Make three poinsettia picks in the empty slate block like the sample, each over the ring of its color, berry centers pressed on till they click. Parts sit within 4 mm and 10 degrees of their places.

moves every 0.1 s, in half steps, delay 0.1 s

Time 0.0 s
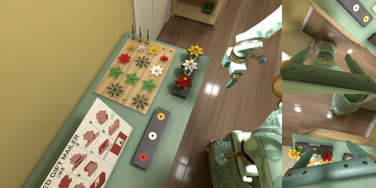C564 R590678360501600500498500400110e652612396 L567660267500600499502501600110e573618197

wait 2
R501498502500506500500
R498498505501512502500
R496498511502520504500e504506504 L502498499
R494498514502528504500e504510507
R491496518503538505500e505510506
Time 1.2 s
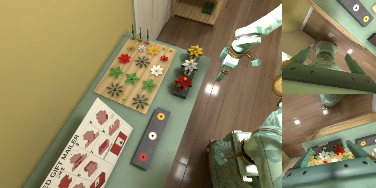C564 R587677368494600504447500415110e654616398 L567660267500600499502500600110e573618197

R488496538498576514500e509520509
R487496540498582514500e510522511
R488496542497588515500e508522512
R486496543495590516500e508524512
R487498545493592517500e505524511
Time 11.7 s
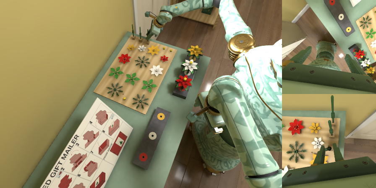C564 R501722466451587507513500599026e597653462 L551660301500600500476501597110e575618235

hold
R500500500500500500496
hold
R500498500500500502496
hold
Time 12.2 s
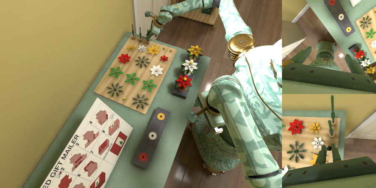C564 R501722466451587507513500599018e597653462 L551660301500600500476501597110e575618235

R502498500500500500496
hold
R500500500500500500497
hold
hold
R502498500
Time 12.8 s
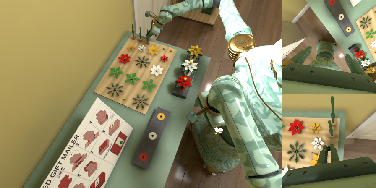C564 R501722466450587507513500599011e597653462 L551660301500600500476501597110e575618235

R502488500
R500474500
R500456500
R499446496
R494450471500492500500
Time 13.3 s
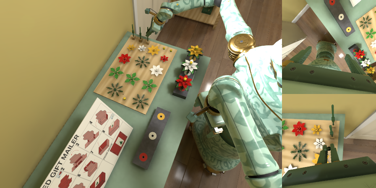C564 R501715466450587507513500599011e599652462 L551660301500600500476501597110e575618235

R486458442498484500500e492504500
R478476415498478500500e482514500
R474490397500474500500
R474498389500472500500
R476500388500472500500
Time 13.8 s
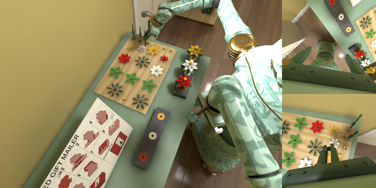C564 R496708446450587498496500600011e595653462 L551660301500600500476501597110e575618235

R478500388500470500500
R480500388498470500500
R480498388498470500500
R484500387500472500500
R486500386500472500500
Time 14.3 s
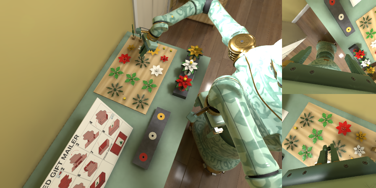C564 R491708415453587484468500595011e582658459 L551660301500600499476501597110e575618235

R487500388498470500500
R488500386498470500500
R493500387500472500500
R494500385500470500500e434516459
R494500387498470500500
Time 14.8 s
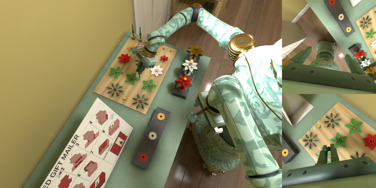C564 R488709385459587472444500583011e565665451 L551660301500600499476501597110e575618235

R497500388498470500500
R499500390500472500500
R503500387500470502500
R505502387500470502500
R505500389498472500500
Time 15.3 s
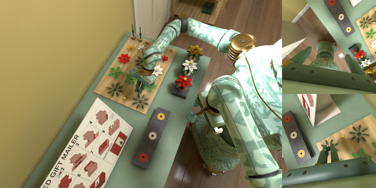C564 R488709354468587462423500564011e547669436 L551660301500600499476501597110e575618235

R507500388498472500500
R509502388500470500500
R511502389500470500500
R513500389498470500500
R516500390498470500500
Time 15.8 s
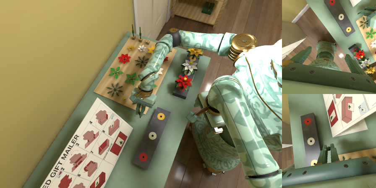C564 R490710323480587454409501540011e534671415 L551660301500600499476501597110e575618235

R518502390498470502500
R520502392500472502500
R519502398500474500500
R517500408498476500500
R514500432498482500500
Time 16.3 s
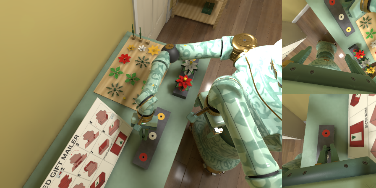C564 R495711294493587451401501514011e528671389 L551660301500600500476501597110e575618235

R509500457498488500500
R504498481
R503498495
R500498502500500502500
hold
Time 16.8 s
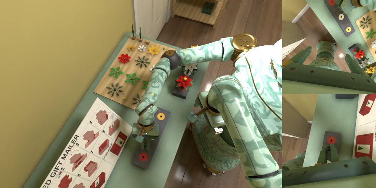C564 R497711286497586449400501507011e528671379 L551660301500600500476501597110e575618235

R500500500500500500500
R498502488
R493504475
R491508465
R488512462
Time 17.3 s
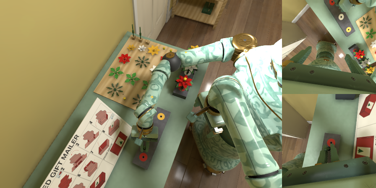C564 R495712283497586450400501507011e528671376 L551660301501600500476501597110e575618235

R490514471
R495514487
R500516498
R502518500
R500524500
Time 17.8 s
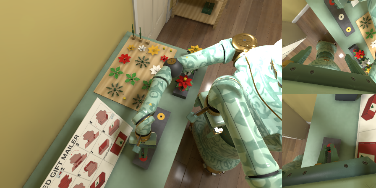C564 R494716278497586449400501507011e530672369 L551660301500600500476501597110e575618235

R500528500
R502526502
R502518500
R502508500
hold
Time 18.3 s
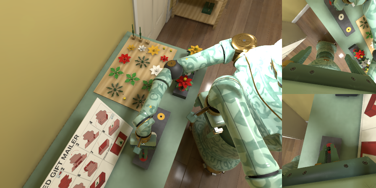C564 R494722278497586449400500507011e530675368 L551660301500600500476501597110e575618235

R500506500
hold
R500506500502500500521
hold
hold
hold
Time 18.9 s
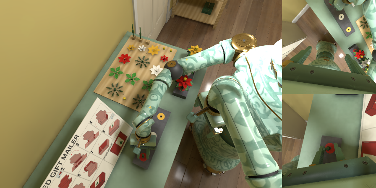C564 R494723277497587450400501507032e530675368 L551660301501600500476501597110e575618235

R502496502
R501488506
R501474514
R504450528
R503430544
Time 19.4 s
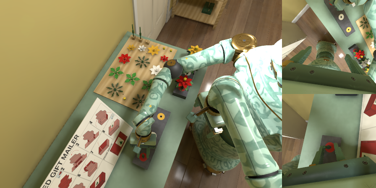C564 R494722278497587450400500507032e530674370 L551660301501600500476500597110e575618235

R501428561500506500500
R498434576500512500500
R492454590500522500500
R489476601500532500500
R486490607500536500500
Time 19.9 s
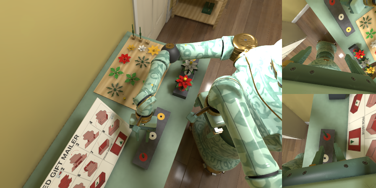C564 R493704296492586450401500516032e527666389 L551660301500600500476500597110e575618235

R487496611500538498500
R487496613500538498500
R489498613502538500500
R491498614502538500500
R493498614500538500500
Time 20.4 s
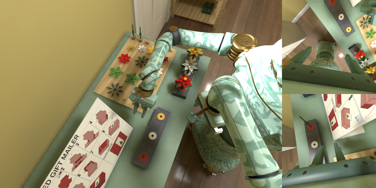C564 R489702326475586456413500549032e533666415 L551660301501600500476500597110e575618235

R493498614500538500500
R495498613502538500500
R497498613502538500500
R499496613500538500500
R501496612500538500500
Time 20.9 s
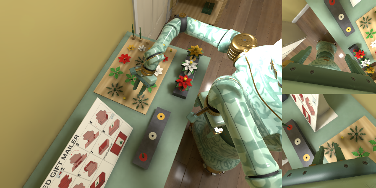C564 R487702357461586468436500577032e546665435 L551660301501600500476500597110e575618235

R503498612502538498500
R504498614502538498500
R506498613500536500500
R508498615500538500500
R510498614502538500500
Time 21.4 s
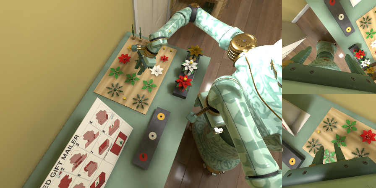C564 R488701388453586483466500594032e562662450 L551660301501600500476500597110e575618235

R512496614502538500500
R514498616500538500500
R516498613500538500500
R516498613502538500500
R518498615502538500500
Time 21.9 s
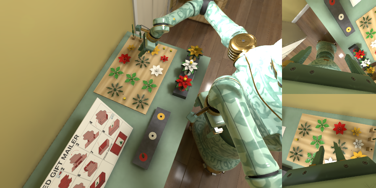C564 R490701419450586501502500600032e578658458 L551660301500600500476500597110e575618235

R520498614500536500500
R522498612500536500500e541494512
R524498612502536500500
R522498606502536500500
R522498595500532500500
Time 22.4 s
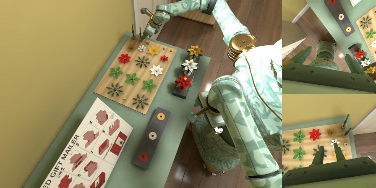C564 R495701450453587518536500593032e590655461 L551660301500600500476500597110e575618235

R517498570500524500500
R511498545502516500500
R507498521502508500500
hold
hold
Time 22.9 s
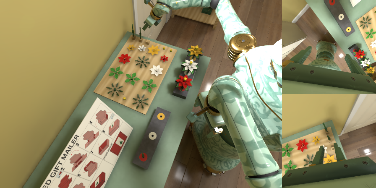C564 R499701467458587527553500585032e593654461 L551660301500600500476501597110e575618235

hold
R494510501
R489522506
R482540512
R477554515
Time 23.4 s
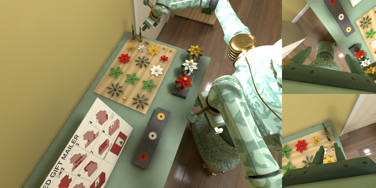C564 R497704468458587527553499585032e592655461 L551660301500600500476501597110e575618235

R475560516
R475554516
R480542512
R486532509
R489524506
